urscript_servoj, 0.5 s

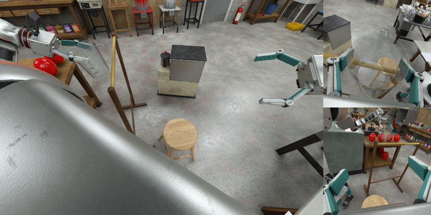R joints 63 32 -46 83 -78 97 -116, 533 -57 1131, -33 91 -24, 84 40 36, 144. L joints -24 52 67 97 -103 115 -91, 379 618 1089, 68 -60 -42, -66 -75 0, 115. Torso joints 299. Camera 108 40 1378, 51 32 -79, 53 -85 0
servoj([1.0928, 0.5508, -0.8072, 1.4407, -1.3580, 1.6959, -2.0283]) # right
rq_move(0) # right
servoj([-0.4108, 0.8998, 1.1779, 1.7006, -1.8016, 2.0037, -1.5875]) # left
rq_move(51) # left
set_torso([0.299])

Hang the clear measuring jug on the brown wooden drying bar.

servoj([1.0938, 0.5510, -0.8069, 1.4414, -1.3580, 1.6960, -2.0274]) # right
servoj([-0.4457, 0.8476, 1.2005, 1.6282, -1.7903, 2.0156, -1.6970]) # left
rq_move(68) # left
